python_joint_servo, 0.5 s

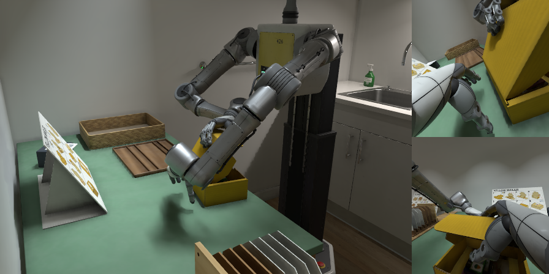R joints 48 22 -96 116 -30 -81 136, 470 143 967, 36 65 -67, 92 -13 37, 78, tips 11 3 133, 25 97 135, 6 97 135, -11 98 131. L joints 72 40 -122 51 -1 65 68, 623 182 852, -27 -14 -95, 7 98 -16, 104, tips 9 10 133, 25 -113 135, 7 -112 135, -12 -113 131. Torso joints 802. Base. Camera 1070 1127 1396, -46 -83 -33, -88 48 0
right.servo_j([0.844, 0.385, -1.678, 2.032, -0.522, -1.411, 2.381])
right.gripper.move(0.078)
right.move_thumb(0.011, 0.003, 0.133)
right.move_index(0.025, 0.097, 0.135)
right.move_middle(0.006, 0.097, 0.135)
right.move_ring(-0.011, 0.098, 0.131)
left.servo_j([1.256, 0.693, -2.130, 0.888, -0.012, 1.137, 1.195])
left.gripper.move(0.104)
left.move_thumb(0.009, 0.010, 0.133)
left.move_index(0.025, -0.113, 0.135)
left.move_middle(0.007, -0.112, 0.135)
left.move_ring(-0.012, -0.113, 0.131)
torso.move(0.802)
base.move(0.000, 0.000, 0.000)

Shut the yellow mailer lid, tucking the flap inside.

right.servo_j([0.846, 0.427, -1.636, 1.942, -0.441, -1.241, 2.461])
right.gripper.move(0.066)
right.move_thumb(0.012, 0.012, 0.134)
right.move_index(0.025, 0.092, 0.136)
right.move_middle(0.006, 0.097, 0.136)
right.move_ring(-0.012, 0.099, 0.132)
left.servo_j([1.257, 0.695, -2.130, 0.889, -0.013, 1.137, 1.195])
left.move_thumb(0.008, 0.010, 0.133)
left.move_ring(-0.012, -0.114, 0.131)
